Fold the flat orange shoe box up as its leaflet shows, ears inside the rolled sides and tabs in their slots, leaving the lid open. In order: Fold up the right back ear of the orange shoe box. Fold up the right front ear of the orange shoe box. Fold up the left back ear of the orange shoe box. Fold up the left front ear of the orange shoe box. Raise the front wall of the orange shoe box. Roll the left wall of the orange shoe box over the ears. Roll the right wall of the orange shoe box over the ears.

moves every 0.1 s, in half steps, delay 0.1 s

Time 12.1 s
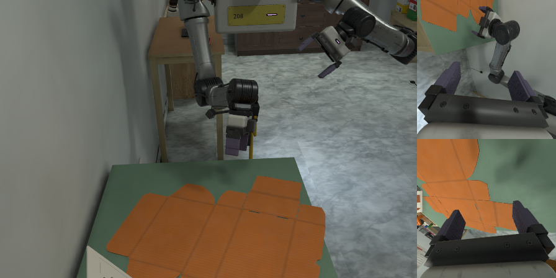C532 R514667498487591461531541586094e496657586 L568610532415549482448416517094e666623584

L451428459593478593500e459542492
L469426441603478597500e455544493
L488432422610478598500e452546494
L506448403616482600500e450546496
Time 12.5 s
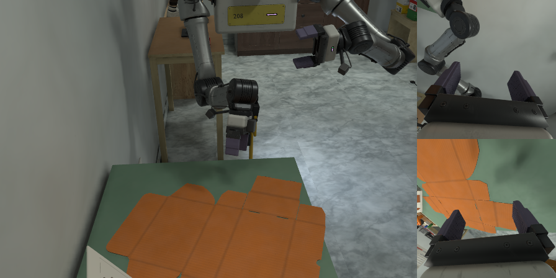C532 R514667498487591461531541586094e496657586 L559595522402497483512414450094e657632582

L523470386622484603500e447546497
L538500375623486605500e445546499
L547534371625488606500e444544503
L551570374625488606500
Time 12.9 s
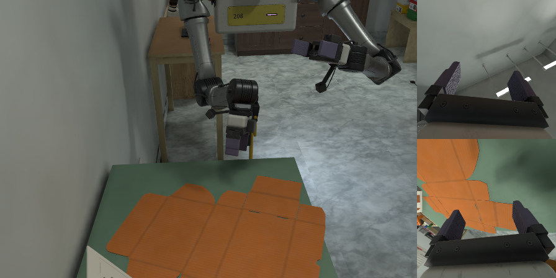C532 R514667498487591461531541586094e496657586 L564591499423459451551507414094e646640581

L549602383622488603500
L539632402618486600500
L526652424613484597500e443534507
L511664447606482589500e447530508
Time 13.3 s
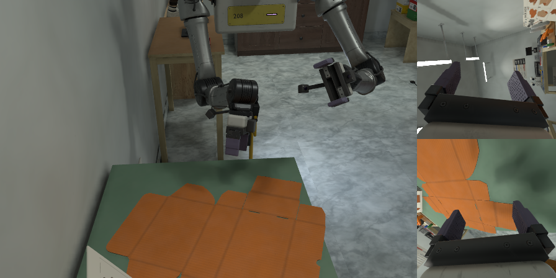C532 R514667498487591461531541586094e496657587 L573613476456476414517592466094e634648582

L500666469601482582500e451526508
L488662491595482575500e453524509
L478652510586482567500e457520510
L471634523576482557500e462518508
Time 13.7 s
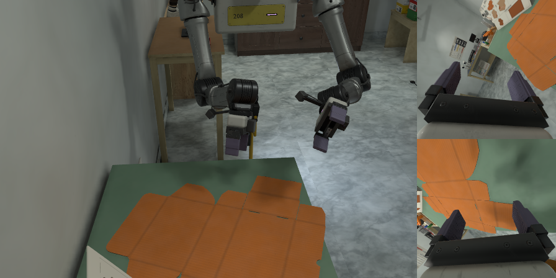C532 R514667498487591461531541586094e496657586 L572646471469521407462587532094e625652584

L469614532568484547500e468514508
L468592534560486537500e473510505
L473570531547488530500e477508503
L479554524536492522500e483506503
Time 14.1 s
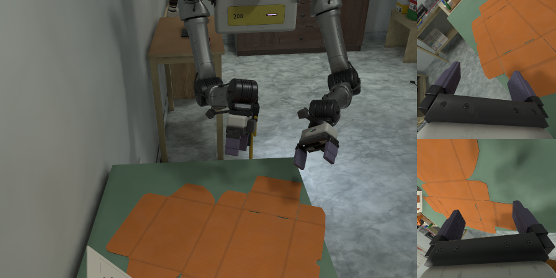C532 R514667498487591461531541586094e496657586 L566668477467551421434548558094e619655586

L486536518524496513500e489504502
L494516509513498507500e496500501
L497504504e498500500
hold
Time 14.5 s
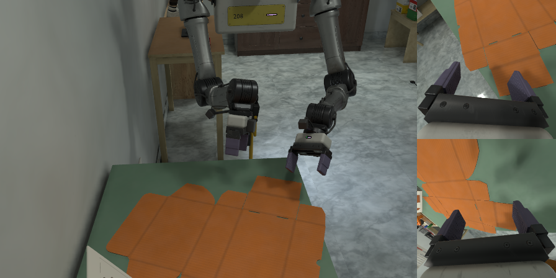C532 R514667498487591461531541586094e496657586 L563675480464560428429532562094e617655586

hold
hold
B504500500
B515500500
R499498496 B530500500
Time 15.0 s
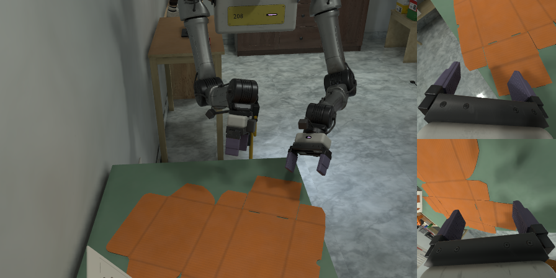C532 R514668498487591462531541586094e496657584 L563675480464560428429532562094e617655584

B540500500
B538500501
B525500501
R500504510502500500500
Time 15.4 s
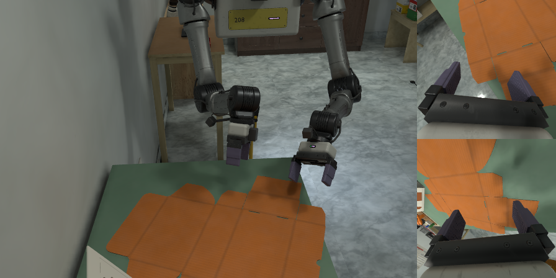C532 R515666480487591461531541586094e496657570 L563674463465559428429533562094e617655569

hold
R500504508
hold
hold
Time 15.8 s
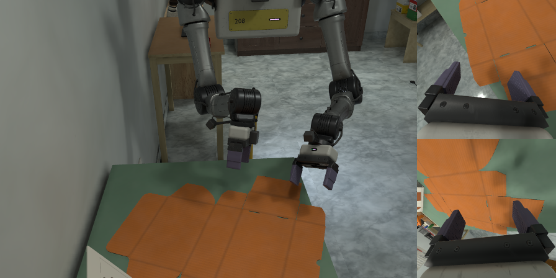C532 R515667482487591462531540586094e496657570 L563675465465560428429533562094e617656570

hold
hold
R496532497513500497481 L471512473519508508500e465486462
R495560493524500491500 L442520445535518518500e441462418
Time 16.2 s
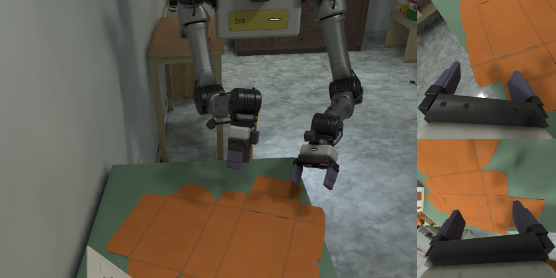C532 R515668482487592462531540586094e496657569 L563675464464560429429532563094e615655567

R490572488529500490500 L425518429543522521500
R490568488527500489500 L434518435541520519500
R495572495529500490500 L459532463528514512500
R496574497531500490500 L482548488
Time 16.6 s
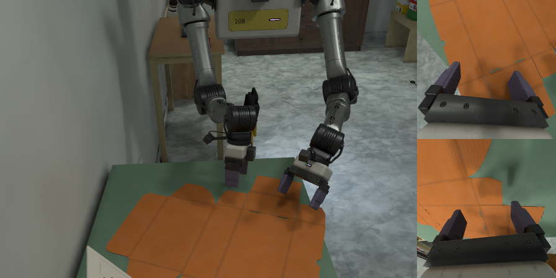C532 R513683479494598482533519592079e497654565 L549679451447571454437502577094e602642548

R496550499520500494500 L497556504
R498522502509500498500 L502550502
R500502500 L501542504
L502540509
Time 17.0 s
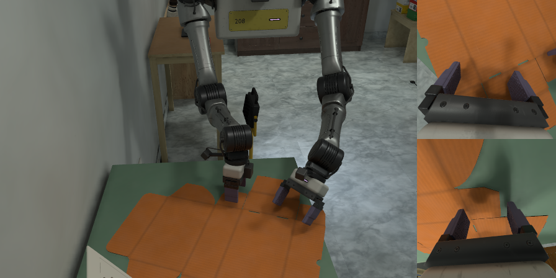C532 R513691479497600494534507594075e497652562 L548690451445572457438500578094e598641547

L502528511
L500518508
L500518508502500498500
hold
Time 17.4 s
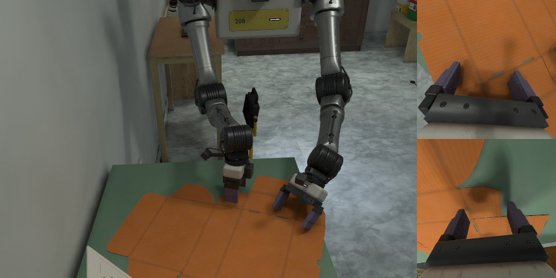C532 R513691479497600494534507594075e497652562 L548692451445571456438500578094e598642548

hold
hold
R499502504
R499502506
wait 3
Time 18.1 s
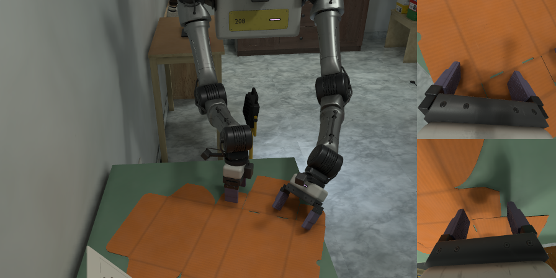C532 R513691479497600493534507594075e497653562 L548692451445571456438500578094e598642548

R498520502502500498500
R496536499507500497500
R495532493
R495510487
R494502489
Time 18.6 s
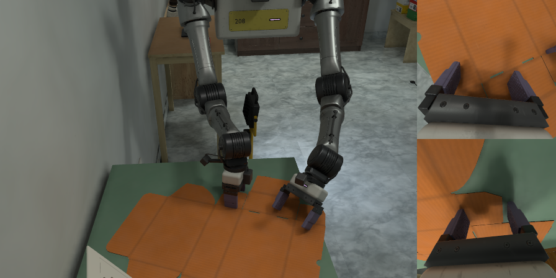C532 R512695478499600497533503594077e497651559 L548692451445571456438500578094e598642548

R495496493
R496486497
R496478497
R497474495
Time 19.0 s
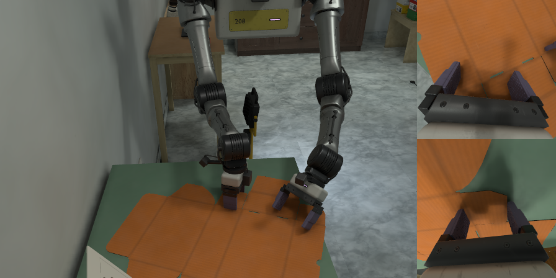C532 R512694476499600497534503594076e497650558 L548692451445571456437500578094e598642548

R495474493
R494476489
R496482491
R502500509e494506507 L500518508
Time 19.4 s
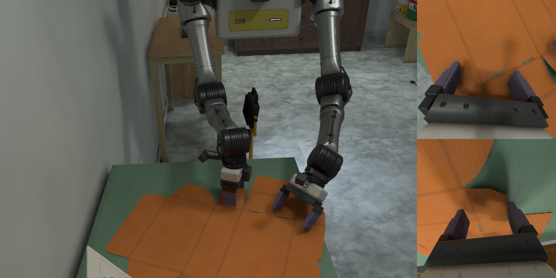C532 R511689475499600497533503594076e497649556 L548692451445571455437500577094e598642548

R507522524
R507540526
R503540513
R498526498
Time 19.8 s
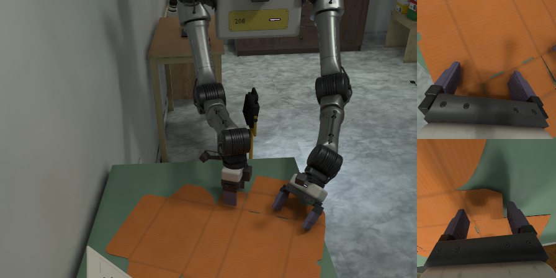C532 R512694478499600496534504594075e496651560 L548692451445571455437500577094e598642548

R496508489
R494494489494500501500
R496482491487500503500
R496470497480500508500
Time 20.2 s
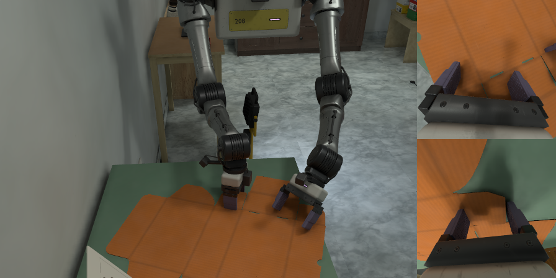C532 R511694476499600495533505594076e496651559 L548692451446571455437500577094e598642548

R497462495475502511488
R495462493473502513500
R496468491476502515473
R492478482488502516500
